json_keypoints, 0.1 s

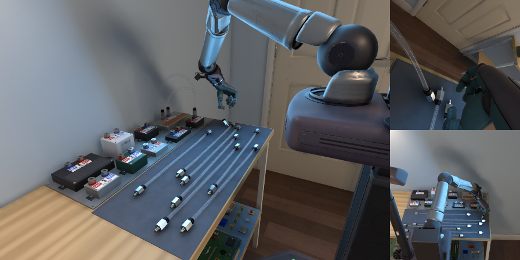R 476 -338 86, -22 20 -96, -34 -93 -11, 16, tips 17 25 107, 17 69 108, 6 43 74, -10 40 66, -22 39 59. Base. Camera 85 650 451, 46 -79 -40, -87 -49 -3
{"arm": {"points": [502.5, -361.4, 200.5, 482.4, -320.8, 87.9, 470.0, -354.3, 83.8], "thumb": [17.3, 25.1, 106.5], "index": [17.0, 68.7, 107.5], "middle": [6.0, 43.5, 74.1], "ring": [-9.8, 40.1, 65.8], "little": [-21.6, 38.9, 59.5]}, "base": [0.0, 0.0, 0.000]}

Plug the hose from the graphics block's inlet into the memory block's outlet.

{"arm": {"points": [505.4, -358.8, 193.0, 483.2, -322.7, 79.4, 469.6, -356.0, 77.2], "thumb": [17.3, 25.2, 106.5], "index": [17.0, 68.5, 108.0], "middle": [5.7, 43.8, 73.7], "ring": [-9.9, 40.2, 65.3], "little": [-20.9, 38.7, 59.1]}}
